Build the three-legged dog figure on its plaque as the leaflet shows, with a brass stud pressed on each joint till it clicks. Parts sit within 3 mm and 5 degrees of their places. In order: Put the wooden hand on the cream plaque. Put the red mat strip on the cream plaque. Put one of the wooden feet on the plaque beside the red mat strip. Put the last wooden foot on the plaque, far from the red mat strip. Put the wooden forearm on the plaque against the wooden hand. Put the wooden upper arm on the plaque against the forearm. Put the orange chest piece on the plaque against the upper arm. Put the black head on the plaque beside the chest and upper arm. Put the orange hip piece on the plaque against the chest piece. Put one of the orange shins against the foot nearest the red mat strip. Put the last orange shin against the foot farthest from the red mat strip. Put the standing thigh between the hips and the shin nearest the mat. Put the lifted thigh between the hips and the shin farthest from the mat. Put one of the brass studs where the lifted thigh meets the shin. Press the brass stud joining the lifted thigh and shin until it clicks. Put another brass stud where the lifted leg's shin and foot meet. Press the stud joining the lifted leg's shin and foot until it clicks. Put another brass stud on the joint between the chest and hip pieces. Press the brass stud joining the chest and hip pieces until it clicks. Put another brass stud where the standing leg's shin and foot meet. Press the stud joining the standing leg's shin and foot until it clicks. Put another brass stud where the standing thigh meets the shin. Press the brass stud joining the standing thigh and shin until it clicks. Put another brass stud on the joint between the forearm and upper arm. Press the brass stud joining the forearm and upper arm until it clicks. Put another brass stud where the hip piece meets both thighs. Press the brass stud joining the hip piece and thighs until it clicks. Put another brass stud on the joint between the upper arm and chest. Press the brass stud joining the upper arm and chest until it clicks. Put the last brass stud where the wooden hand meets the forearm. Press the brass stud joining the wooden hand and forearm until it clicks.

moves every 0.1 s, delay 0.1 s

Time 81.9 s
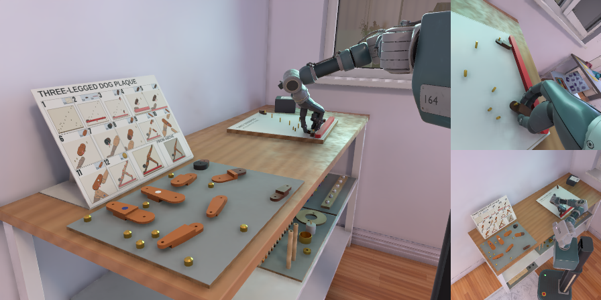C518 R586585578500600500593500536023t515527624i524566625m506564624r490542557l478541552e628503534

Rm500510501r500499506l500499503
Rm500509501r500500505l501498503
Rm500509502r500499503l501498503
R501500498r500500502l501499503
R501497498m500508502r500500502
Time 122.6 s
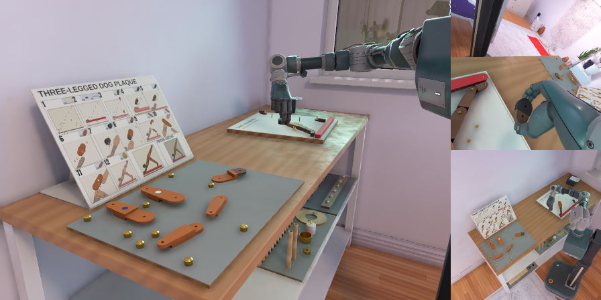C518 R562573574499600499506499400052t515513625i524579625m506580625r490542556l478542551e633513577

R528511531501494499500
R517515518
R507514508500498500500
R502508502
hold
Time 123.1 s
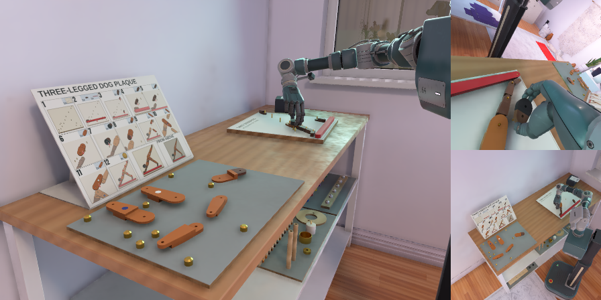C518 R573579587499600499514499401052t515513625i524579625m506580625r490542556l478542551e635512577

R499500498501500499500
hold
hold
R498504500
R497507500500501500500
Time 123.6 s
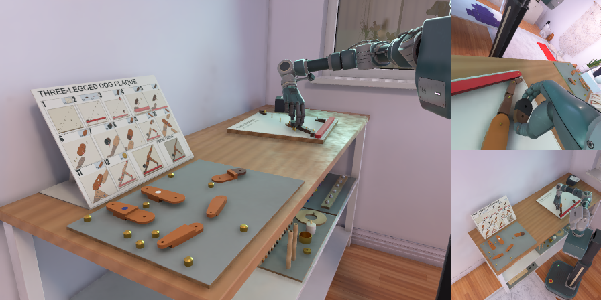C518 R573579586500600500514500401052t515513625i524579625m506580625r490542556l478542551e635512577

hold
R499503499
hold
hold
hold
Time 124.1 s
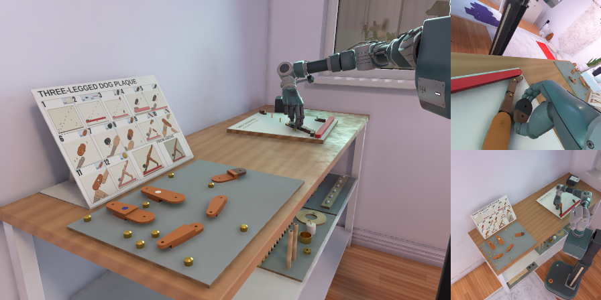C518 R572581587500600500513500401052t515513625i524579625m506580625r490542556l478542551e634513577

hold
hold
R499499498
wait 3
R499501499
R499502500500499500500
R499506500
R499509499
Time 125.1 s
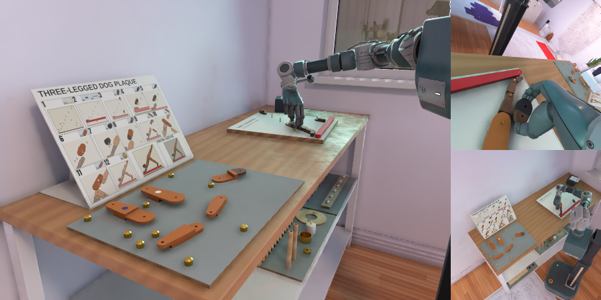C518 R572581587500600500514500401052t515513625i524579625m506580625r490542556l478542551e634513577

R499511498
R499511499
R499507499
R499503499
hold
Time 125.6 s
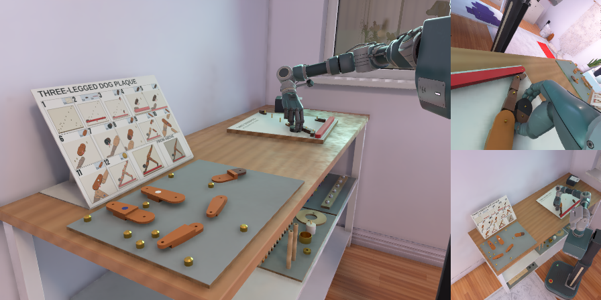C518 R572585587500600500514500401052t515513625i524579625m506580625r490542556l478542551e633515576

hold
Rt501512499i499494500m500494499
Rt500499500i500499500m500499500
Ri500501500m500501500
Rt500499500i500501500m500501500
Rt500499500i500502500m500502500
Rt500498500i500503500m500503500
Rt500495500i499506500m500506500r500499502l501498502
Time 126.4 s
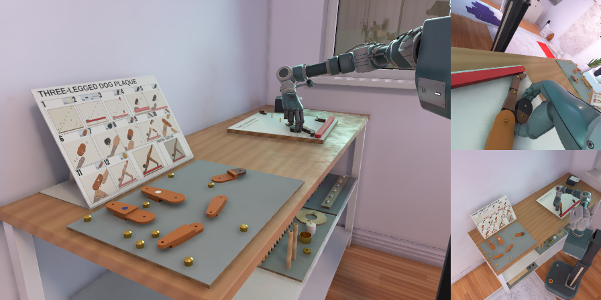C518 R572585587500600500514500401058t515510625i525582626m506583626r490542556l478542551e633515576

Rt500496500i499504500r500498506l500499503
Rt500498500m500503500l501498505
Rm500500499l500499504
Rm500499500r500500502
R499498498t500501500r500500502l500500502
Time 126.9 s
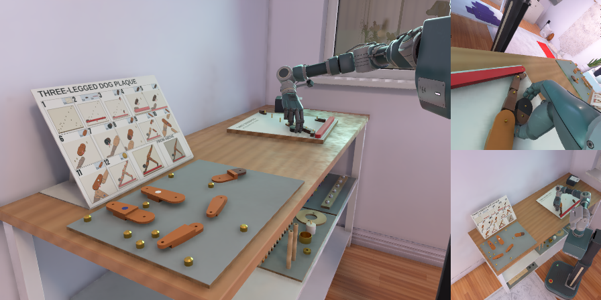C518 R572585587500600500514500401066t515507625i524586626m506587625r490540563l478540557e633515576

R499491498r500500502
R499481497r500500502l500500502
R493475488500499500500r500500502
R483475471500497500500l501500501
R474481455500495500500l501499501e490501500
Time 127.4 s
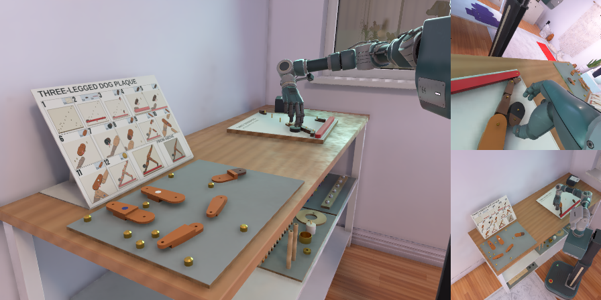C518 R570576582500600500516500401065t515507625i524586626m506587626r490540566l478540559e634513577

R468489445500495500500
R466495441500495499500
R466499439500495499500
R465500439500495500500
R466501439500495500500
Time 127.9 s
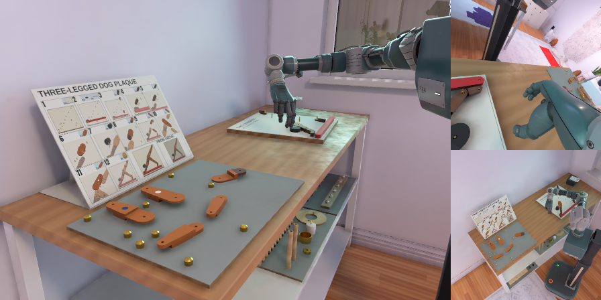C518 R553573553500600500525500403065t515507625i524586626m506587626r490540566l479539560e621519575

R466500440500494500500e463515488
R466500440500494500500e462512486
R466501440500495500500
R466501439499495500500
R465501440499495500500
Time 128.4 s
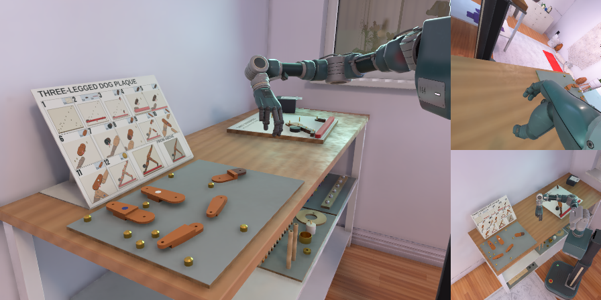C518 R536573523501600500534500406065t515507625i524586626m506587626r490540566l479539560e599527565

R466501440500495500500
R466501440500495500500
R466500439500495501500e459503464
R466501439500495501500e460501460
R466503440500495500500e462499456
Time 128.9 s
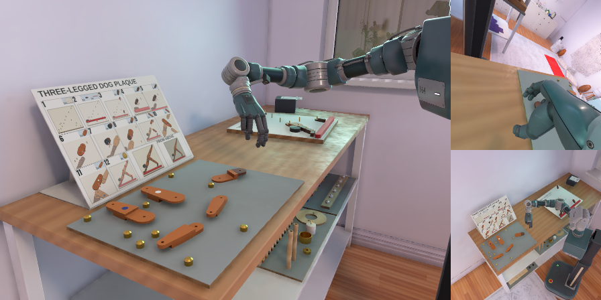C518 R519573492500600501543500410065t515507625i524586626m506587626r490540566l479539560e575530545

R469508444500495500500e465500454
R472513451500495500500e474500457
R479518464500496501500
R487521479
R494518491
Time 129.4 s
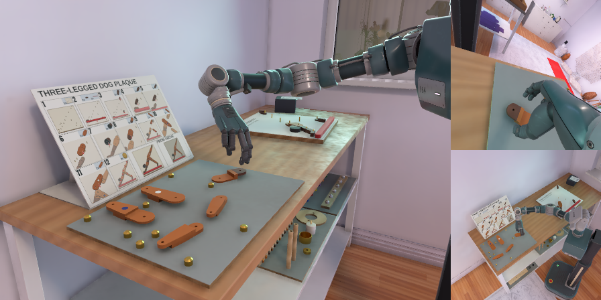C518 R507579471501600501549500413065t515507625i524586626m506587626r490540566l479539560e562531524

R498511498500500500500
hold
R499501499
hold
R498505499t500504500i500496500m500495500
R498511499
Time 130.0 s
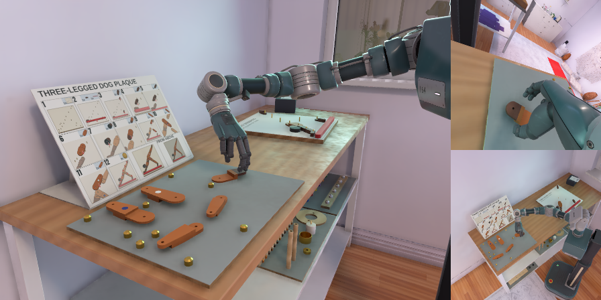C518 R507582470501600501549500413064t515507625i524586626m506586626r490540566l479539560e562532523

R498516499t500504500i500496500m500495500
R499516499t500504500i500495500m500495500
R499513499t499504500
Rt499500500i500499500m500499500
Rt500506499i500497499m500496499r500500499l500500499
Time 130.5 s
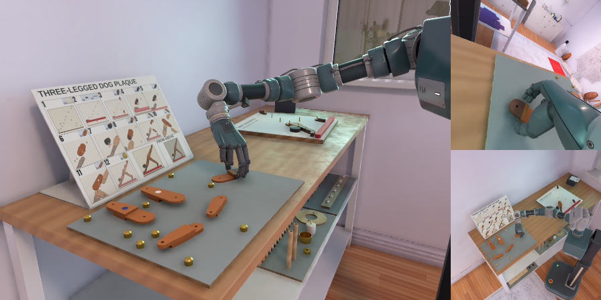C518 R507588470501600501549500413050t515514625i524579626m506578626r490540566l479539560e562535521

Rt500501500i500499500m500500499r500501500l500501500
Rt500503500i500498500m500498500
Rt500499500i500501500m500502500r500500501l500500501
Rl500499500
R498502500
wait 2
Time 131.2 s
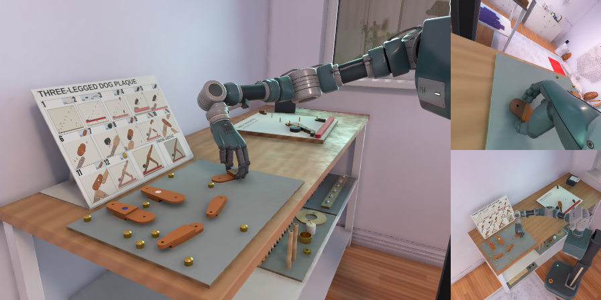C518 R507588470501600501549500413048t515515624i524578625m506578625r490540567l478539560e562535521

hold
Rt500505500i500495500m500495500
hold
Rt500505500
Rt500504500i500496500m500496500
Rt500504500i500496500m500496500
Rt499500500i500496500m500501500
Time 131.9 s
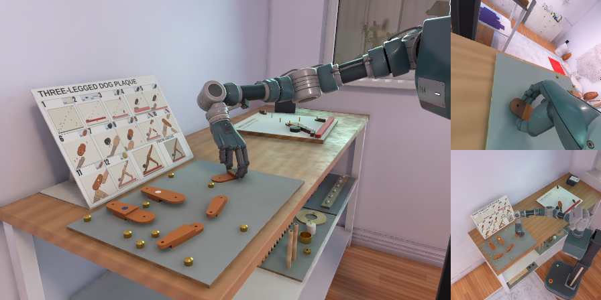C518 R507588470501600501549500413037t515521624i524572625m506572625r490540567l478539560e562535521

Ri500501500m500499500
Rt501509499i500497500m500496499r500500498l501501499
Rt502519496i499493499m500491498r500500497l501500497
Rt503524494i499489498m500489497r500500497l501500497
R499495499t502522494i499489497r500500497l501500497
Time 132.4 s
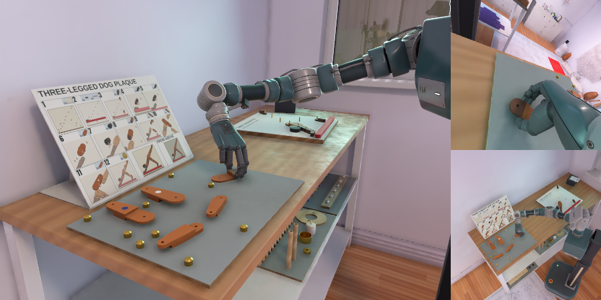C518 R507588470501600501549500413034t515523624i524571626m506572625r490540564l479539557e562535521

R499483500t502523494i499488497m499487496r500500497
R502472508500504500500r500500497l501500498
R508468522500510500500r500500497l500500498
R516472539500515500500e528493556
R521482552500518500500m500488496r500501497l500500498e539495563
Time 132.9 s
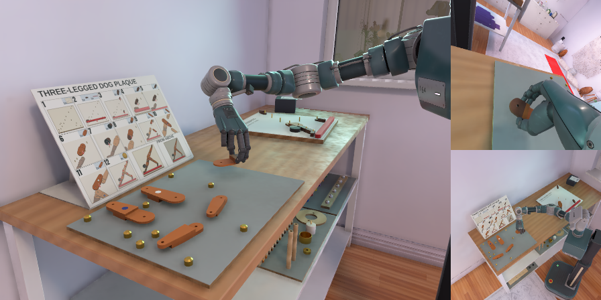C518 R510575479500600501539501408033t515523624i524570625m506571625r490540560l479539554e567531534

R524491559500519500500e548497562
R526498560500519500500e552498556
R526500560500519500500r500501498l500501499e555496550
R525502561500518499500e555494543
R525501561499518499500e557490538
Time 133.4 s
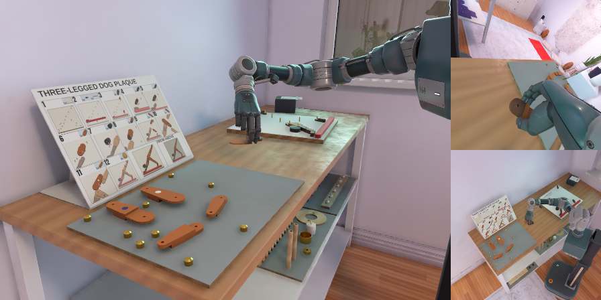C518 R523573510500600501506501400033t515523624i524570625m506571625r490541557l479540552e592529560

R525502561500519499500r499502499l500501499
R525501561500519500500
R525501561500519500500
R526501561500519500500
R526501561500518499500
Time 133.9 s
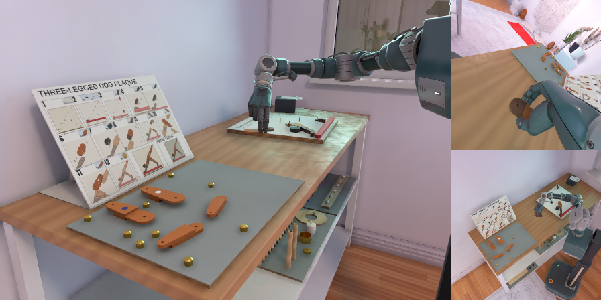C518 R537573541500600500472500404033t515523624i524570625m506571625r490543556l478541551e619521574

R525501560500518499500
R525501560500519500500
R525501561501519500500
R525501561501519500500
R525501560500519500500
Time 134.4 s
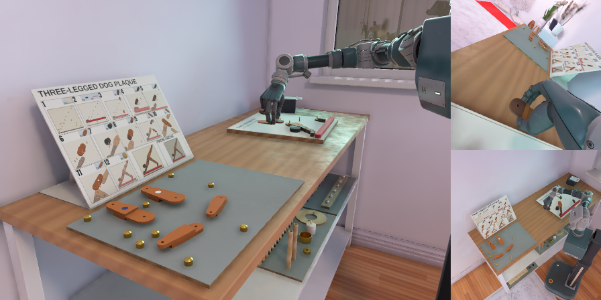C518 R551573573500600500443500418033t515523624i524570625m506571625r490543556l478541551e638509577

R525501561500519500500
R525501561500518500500
R525502560500518500500
R524504557500518500500
R522504551501516500500
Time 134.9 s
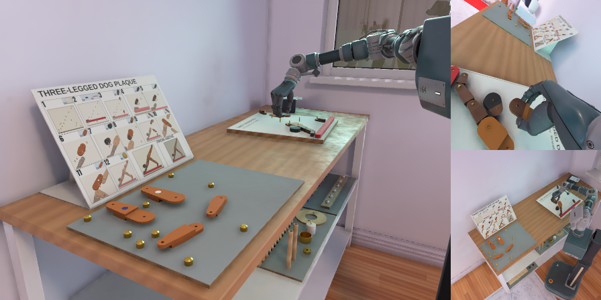C518 R564573604499600500419499441033t515523624i524570625m506571625r490543556l478541551e645502577

R517508538501512499500
R510512524501508499500
R503512510
R500507503
R500502499500500500500
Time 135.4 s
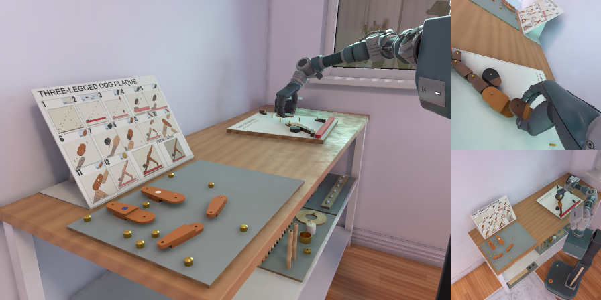C518 R569577616500600500413500452033t515523624i524570625m506571625r490543556l478541551e644504577

hold
hold
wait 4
R499499497
hold
R499500498
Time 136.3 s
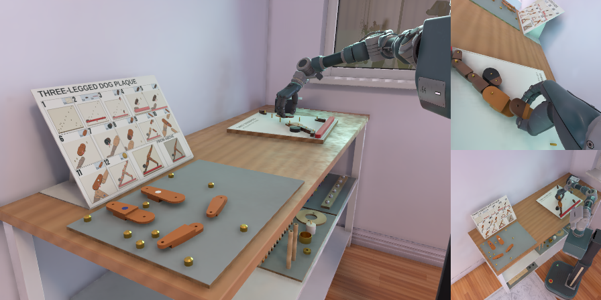C518 R569577616500600500412500452033t515523624i524570625m506571625r490543556l478541551e645503577

hold
hold
R499503499
R499506499
hold
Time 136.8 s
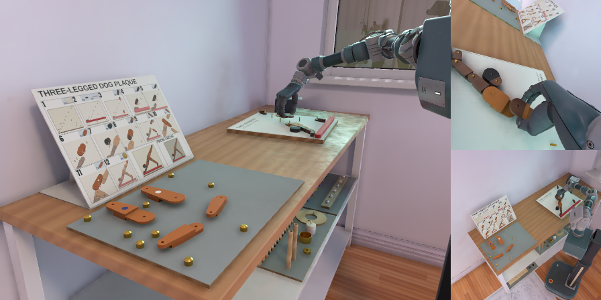C518 R569578616500600500412500452033t515523624i524570625m506571625r490543556l478541551e644504577

R499502499
hold
hold
R498502499
R498504499
R499505498
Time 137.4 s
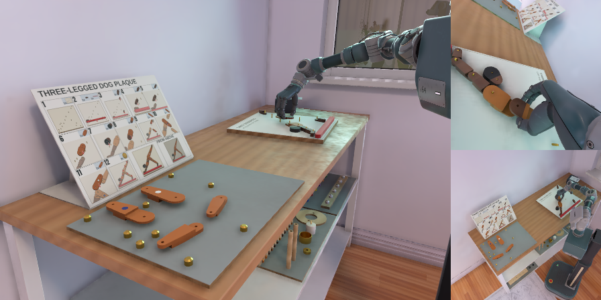C518 R569579616500600500412500452033t515523624i524570625m506571625r490543556l478541551e643505577

R499505498
hold
hold
hold
R499496499
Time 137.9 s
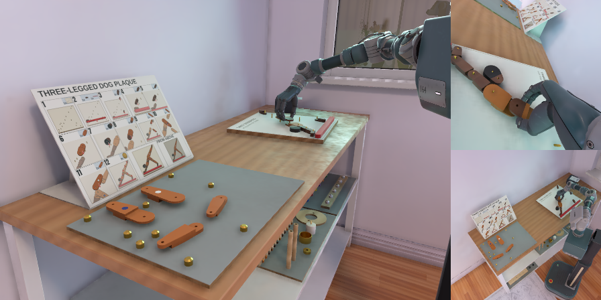C518 R569581616500600500413500452033t516523624i524570625m506571625r490543556l478541551e643505577

R499492499
R499493499
hold
hold
R500500498500499500500
R500501498500498500500
